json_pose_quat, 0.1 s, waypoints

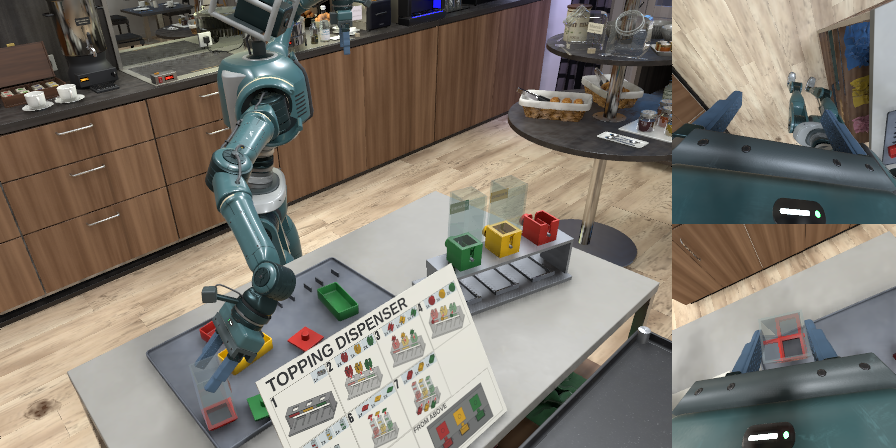R -85 -856 125, -66 -27 -70, -38 92 0, 56. L 300 291 430, 0 0 -100, 0 -100 0, 110. Base. Camera 124 -1580 831, 5 86 -50, 99 -9 -6
{"right": {"position": [-0.085, -0.856, 0.125], "rotation": [0.377, 0.181, -0.905, 0.076], "gripper": 0.056}, "left": {"position": [0.300, 0.291, 0.430], "rotation": [0.000, 1.000, 0.001, 0.000], "gripper": 0.110}, "base": [0.000, 0.000, 0.000]}

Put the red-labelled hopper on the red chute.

{"right": {"position": [-0.079, -0.853, 0.141], "rotation": [0.374, 0.187, -0.905, 0.076], "gripper": 0.051}, "left": {"position": [0.301, 0.291, 0.429]}}
